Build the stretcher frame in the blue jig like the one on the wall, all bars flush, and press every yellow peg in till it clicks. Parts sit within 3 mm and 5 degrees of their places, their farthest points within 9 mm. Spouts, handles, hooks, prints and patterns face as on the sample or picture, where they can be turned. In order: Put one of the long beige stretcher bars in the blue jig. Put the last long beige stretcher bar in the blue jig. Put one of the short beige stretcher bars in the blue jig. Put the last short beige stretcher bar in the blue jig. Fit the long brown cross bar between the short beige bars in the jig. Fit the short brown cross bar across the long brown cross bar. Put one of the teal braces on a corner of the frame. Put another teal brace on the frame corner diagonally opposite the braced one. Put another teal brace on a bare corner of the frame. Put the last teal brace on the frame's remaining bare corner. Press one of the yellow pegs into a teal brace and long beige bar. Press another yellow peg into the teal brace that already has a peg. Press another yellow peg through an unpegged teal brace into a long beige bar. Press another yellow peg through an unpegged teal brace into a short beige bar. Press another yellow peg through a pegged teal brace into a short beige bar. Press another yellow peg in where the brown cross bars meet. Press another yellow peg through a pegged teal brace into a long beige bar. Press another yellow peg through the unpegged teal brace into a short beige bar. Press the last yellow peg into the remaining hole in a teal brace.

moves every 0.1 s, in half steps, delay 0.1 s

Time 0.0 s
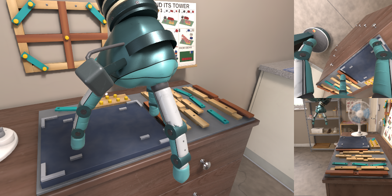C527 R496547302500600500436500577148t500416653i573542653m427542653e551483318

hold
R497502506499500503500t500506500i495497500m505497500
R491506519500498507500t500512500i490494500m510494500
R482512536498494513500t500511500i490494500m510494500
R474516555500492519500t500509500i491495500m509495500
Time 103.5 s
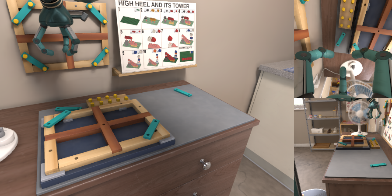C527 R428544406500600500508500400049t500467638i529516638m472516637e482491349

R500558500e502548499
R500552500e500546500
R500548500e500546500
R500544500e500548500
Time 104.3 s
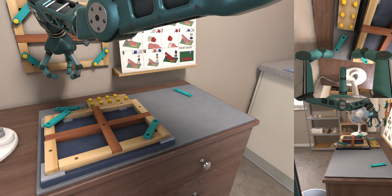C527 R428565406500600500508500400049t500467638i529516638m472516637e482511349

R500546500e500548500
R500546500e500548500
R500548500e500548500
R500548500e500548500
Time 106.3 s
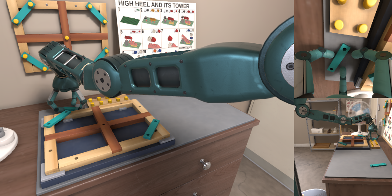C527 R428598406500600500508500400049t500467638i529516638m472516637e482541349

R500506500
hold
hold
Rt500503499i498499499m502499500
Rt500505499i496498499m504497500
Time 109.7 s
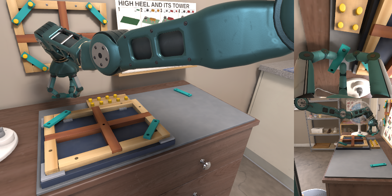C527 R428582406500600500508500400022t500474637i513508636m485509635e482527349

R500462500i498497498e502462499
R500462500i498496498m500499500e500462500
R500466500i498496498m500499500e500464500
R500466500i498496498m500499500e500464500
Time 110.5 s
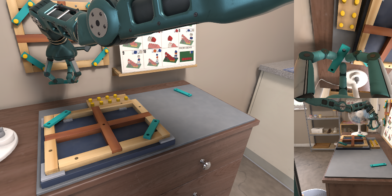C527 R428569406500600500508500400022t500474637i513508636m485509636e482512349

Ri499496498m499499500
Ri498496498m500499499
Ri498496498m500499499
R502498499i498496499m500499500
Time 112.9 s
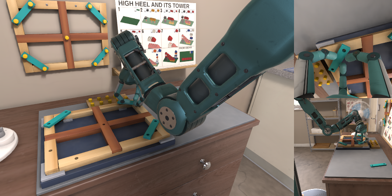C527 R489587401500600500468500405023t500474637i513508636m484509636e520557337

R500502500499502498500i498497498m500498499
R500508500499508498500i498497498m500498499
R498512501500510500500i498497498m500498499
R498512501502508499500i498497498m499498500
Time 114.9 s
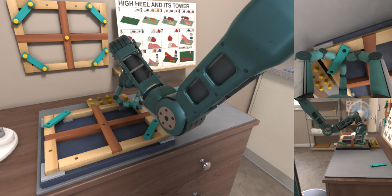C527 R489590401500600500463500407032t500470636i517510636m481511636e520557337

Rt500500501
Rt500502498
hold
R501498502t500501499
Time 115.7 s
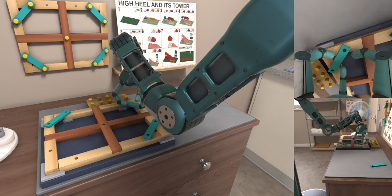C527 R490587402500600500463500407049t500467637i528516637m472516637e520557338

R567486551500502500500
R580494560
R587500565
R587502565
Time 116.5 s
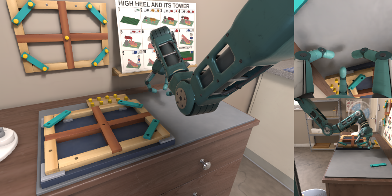C527 R521584425500600499462499407049t500467637i528516637m472516637e533553351

R588500566502496499500
R588500566501494502500
R586502563
R579508558502496499500
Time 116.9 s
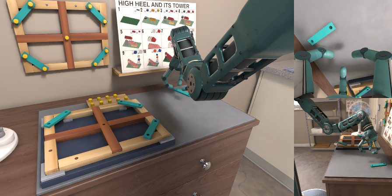C527 R540585439500600499465499406049t500467637i528516637m472516637e541547360

R561526545502496499500
R541540529
R518540515502498499500
R506528506
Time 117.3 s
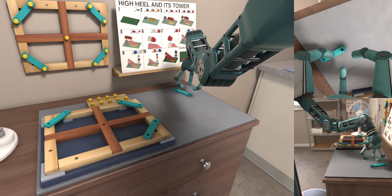C527 R553590448500600499467499406049t500467637i528516637m472516637e548540367

R500516500
hold
hold
Rm501500500
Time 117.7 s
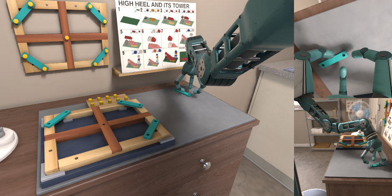C527 R554593449500600500468500405049t500467637i528516637m472516637e548540367

R499510498501500502500i499500500
R499522498t500506498i492496496m508496496
R499528498t500502499i498499499m502499499
R500526500t500504498i495497497m505497498
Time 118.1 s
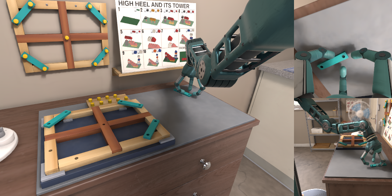C527 R554596449500600500468500405042t500470636i525514636m475514635e549541366

R500516500t500511495i487492493m513492493
Rt500500501i501501501m499501501
hold
hold
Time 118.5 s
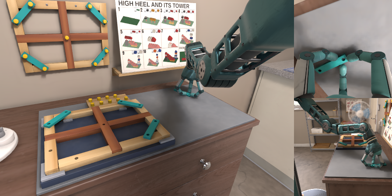C527 R554599449500600500468500405030t500475635i519511634m481511633e549541366

Rt500504501i497498502m502499502
Rt500505500i496498501m503498501
Rt500505500m504498500
Rt500504500i495497500m504497500
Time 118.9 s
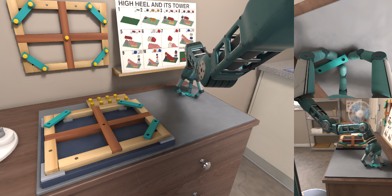C527 R554599449500600500468500405032t500476637i521512637m479512637e549541366

Rm504497500
Rt500503500i495497500m504498500
Rt500503500i495497500m504497500
Rt500500499i498499499m501499499
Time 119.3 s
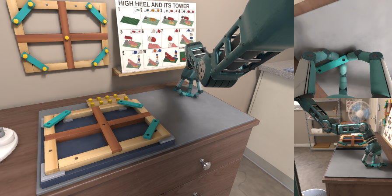C527 R554599449500600500468500405024t500479637i517510637m482510637e549541366

Rt500502498i496498497m504498497
Rt500502497i496498496m505497496
Rt500504498i496498497m506497497
Ri497498498
Ri497498499
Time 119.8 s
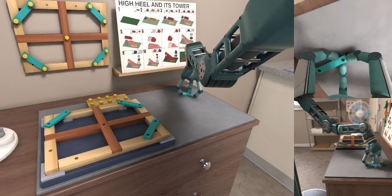C527 R554599449500600500468500405022t500478637i515508636m483510637e549541366

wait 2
R500490500
R500478500
R496462498
R492452491i499499499m505495496
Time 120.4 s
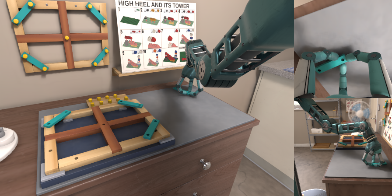C527 R554596449500600500468500405022t500478637i514508636m483510637e549541366

R475448470m505495496
R458454448m505495496
R441472428i499499500m505495496
R431490415i499499500m505495496
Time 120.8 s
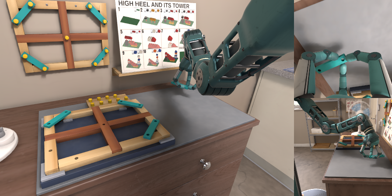C527 R548586442500600501468501405022t500478637i514508636m483510637e546545362

R425500409i499499500m505495496
R426500411497498499500i499499500m505495496
R429500412497496499500i499499500m505495496
R426502411498494501500m505495496
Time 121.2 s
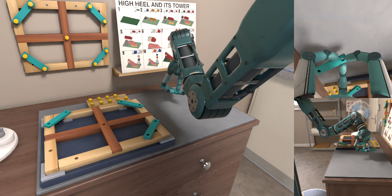C527 R533585424500600501469501405022t500478637i514508636m483510637e540555349

R426502411498494501500m505495496
R426502411498492501500m505495496
R428500410497490499500m505495496
R428500410497490499500m505495496
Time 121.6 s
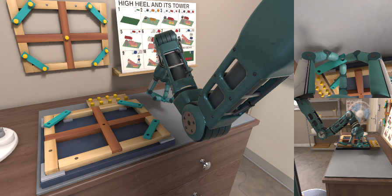C527 R517586405500600501473501404022t500478637i514508637m483510637e535562337

R428500413498490501500i499499499m505495496
R428502413498488501500m505495496
R428500413498486501500i500499500m505495496
R426500411500484500500t500504497i500499500m505495496
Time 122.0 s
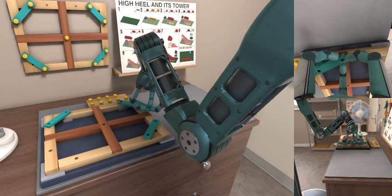C527 R502586387500600500481500402022t500478637i514508636m483510637e531565326

R426500411500482500500i500499500m505495496
R429500412498482501500i499499499m505495496
R430500413498482501500t500504498i500499500m505495497
R429502414498482501500i499499500m505495496
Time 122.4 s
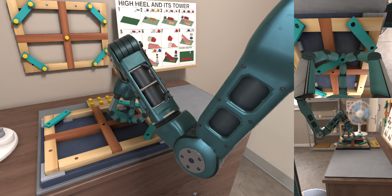C527 R487585368500600501494501400022t500478636i514508636m483510637e528567318

R426502411497482499500i500499500m504495497
R428500413497482499500i500499500m505495496
R430498413498480501500t500503498m504496497
R432500417498482501500i500499499m504496497
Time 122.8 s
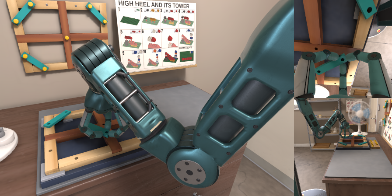C527 R472586350500600500507500400022t500478637i515508637m483510637e523566312

R440500426498484501500i500499499m504496497
R451502441500488500500t500504498i500499500m504496497
R464504459500490500500i500499500m504496497
R478508474498494501500i500499500m504496497
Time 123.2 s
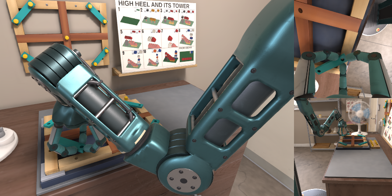C527 R460586336501600501518501402023t500478637i515508636m483510637e517565308

R490506487t500503498i500499500m504496497
Ri500499500m504496497
R500500500i500499500m504496497
Ri500499500m504496497
Ri500499500m504496497
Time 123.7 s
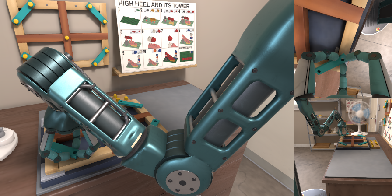C527 R458587333500600500520500402023t500478637i515509637m483510637e516564306

R500506500500498500500i500499500m504496497
R503512501i500499500m504496497
R503514501i500499500m504496497
R501512502i500499500m504496497
R500508500i500499500m504496497
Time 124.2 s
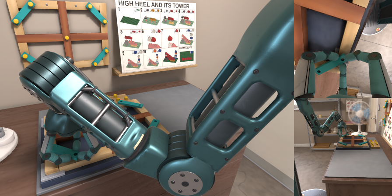C527 R458589333500600500521500402023t500478637i515509637m483510637e517565306

R500504500501500502500i500499500m504496497
Ri500499500m504496497
Ri500499499m504496497
Ri500499499m504496497
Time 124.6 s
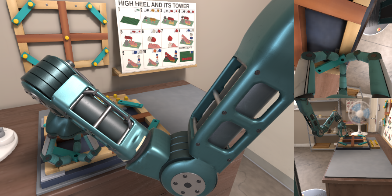C527 R458590333499600500520500402023t500478637i515509637m483510637e518565306

Ri500499500m504496497
Rt500503499i500499500m503497498
Rt500501499m501499499
Rt500499500i501500500m499500500
Rt500498500i501501500m499501500
Rt500497500i502501500m498501500
Rt500497500i503502500m497502500
Rt500494500i508505500m494503500
Ri509505500m494504500
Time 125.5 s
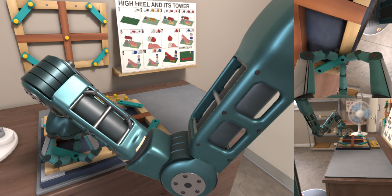C527 R458590333499600500521500402027t500475637i517510636m481511637e518565306

hold
hold
R500498500
R499488505
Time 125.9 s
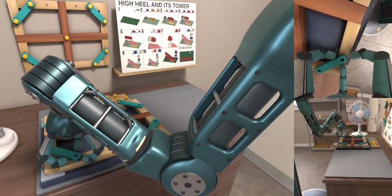C527 R458590333499600500521500402042t500471637i525514636m475514637e518565306

R498476513
R493472535
R491478559
R485486585500498500500
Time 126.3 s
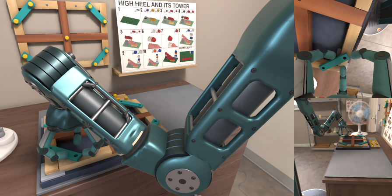C527 R457586336499600500521500402042t500470637i525515636m475515637e516564308

R482496599500496500500
R480500607500496500500
R479500610500494500500
R479498610500492500500
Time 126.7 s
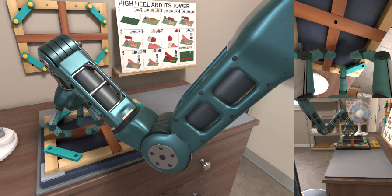C527 R454585356500600500523500403042t500470637i525515636m475515637e510560317

R481498609503492501500
R482500611503490501500
R481500609501488502500
R479500610501488502500
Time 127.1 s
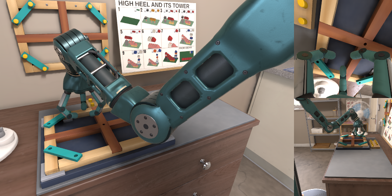C527 R450584379501600500528500404042t500470637i525515636m475515637e505554329

R479500610501488502500
R480500607501486502500
R479500603501486502500
R483504589503488501500
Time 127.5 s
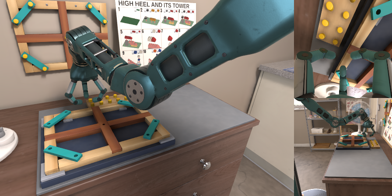C527 R446584402500600499537499407042t500470637i525515636m475515637e501542344

R486510571503490501500
R490518546501492502500
R493520523
R496516509
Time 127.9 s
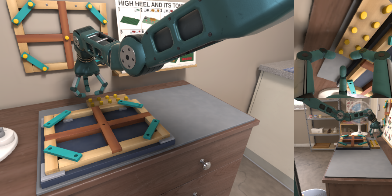C527 R444586417500600499544499410042t500470637i525515636m475515637e497528354

hold
hold
hold
Rt500505500i498499500m503498500
